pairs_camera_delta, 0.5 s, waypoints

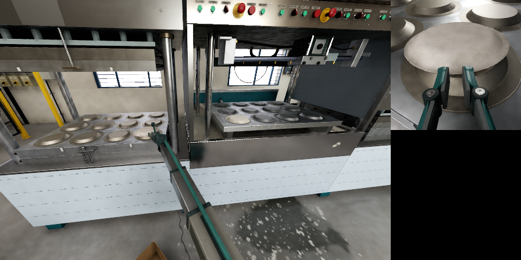R -367 32 1076, -56 -12 82, 81 -26 52, 16. Base. Camera 1420, 0 -90 -43

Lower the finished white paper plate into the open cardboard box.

position x=-44 y=+8 z=-30 rotation rx=+3.4 ry=+13.3 rz=-32.4 grip=+8 | base forward=+0 left=+0 turn_left=+0.0
